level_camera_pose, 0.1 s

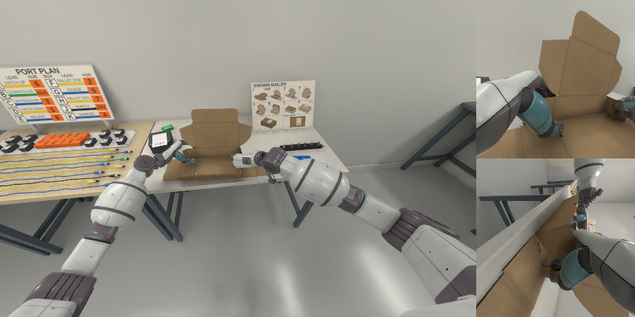R 13 591 596, -8 57 82, -100 0 -10, 0, tips 21 43 152, 29 61 154, 6 62 154. L -227 588 621, 76 59 25, -2 41 -91, 47, tips 21 -24 153, 30 -91 155, 6 -92 154. Base. Head -7 45. Camera 1482, 0 71 71, 100 0 0
R503648399492557582400500490000t500500500i500500500m500500500 L443647405576559525498541409047t500500500i500500500m500500500 B500500500 E500500

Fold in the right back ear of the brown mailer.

R503649399492557582400500490000t507520493i500486494m500496498 L448648403576559525498541409047t501501501i500499500m500501500
